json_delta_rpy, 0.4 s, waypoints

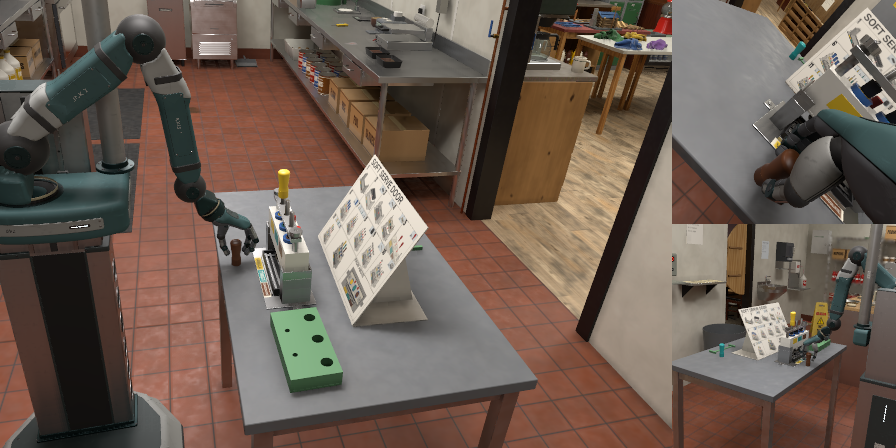R 1 454 895, 0 0 -100, -10 100 0, 34, tips 15 24 124, 21 71 125, 4 73 125. Base. Camera 1301 288 1714, -83 28 -49, 28 96 7

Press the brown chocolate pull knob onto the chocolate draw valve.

{"arm": {"position": {"x": 0.9, "y": -0.2, "z": -4.0}, "rotation": {"roll": 0.1, "pitch": -0.1, "yaw": -0.1}, "grip": 0.34, "thumb": {"thumb_x": 0.0, "thumb_y": 0.5, "thumb_z": -0.1}, "index": {"index_x": 0.0, "index_y": -1.4, "index_z": -0.2}, "middle": {"middle_x": 0.0, "middle_y": -3.8, "middle_z": -0.2}}}
